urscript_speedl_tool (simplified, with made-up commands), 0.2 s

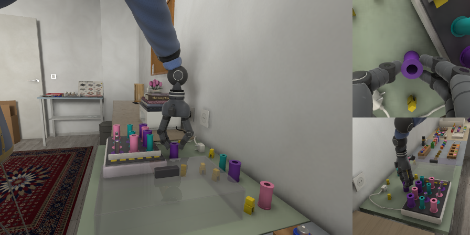R 3 239 711, 0 100 0, -96 0 29, 28, tips 0 -26 177, 15 23 179, -15 25 179. Base. Camera 301, 1 18 98, 100 -4 0

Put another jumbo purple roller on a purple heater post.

speedl(in_tool([0.000, 0.000, 0.000, 0.00, 0.00, 0.00]), a=5)
rq_move(233)
set_thumb([0.000, 0.008, -0.013])
set_index([0.000, -0.004, -0.008])
set_middle([0.000, -0.006, -0.008])
set_base([0.000, 0.000, 0.00])
